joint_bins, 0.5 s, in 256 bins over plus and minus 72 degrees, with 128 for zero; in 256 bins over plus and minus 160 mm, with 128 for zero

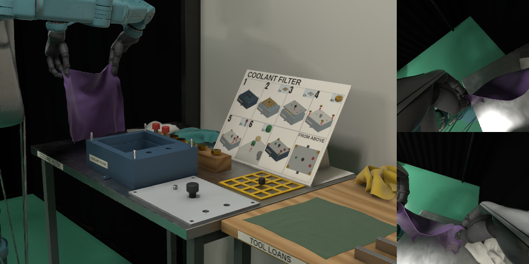R joints 86 -5 -81 31 108 -85 -36, 504 21 257, -42 -16 -89, 18 95 -26, 0, tips 15 40 125, 21 51 126, 4 49 126. L joints 91 18 -92 117 91 -97 -156, 332 31 260, 11 -46 -88, 22 -85 47, 0, tips 17 -41 123, 21 -55 125, 4 -56 124. Torso joints 418. Base. Camera -447 -1663 511, 60 76 -24, 79 -62 0

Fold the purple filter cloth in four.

128 128 128 128 128 128 128 0 128 128 128 128 128 128 128 128 128 128 128 128 128 128 128 128 0 128 128 128 128 128 128 128 128 128 128 128 128 128
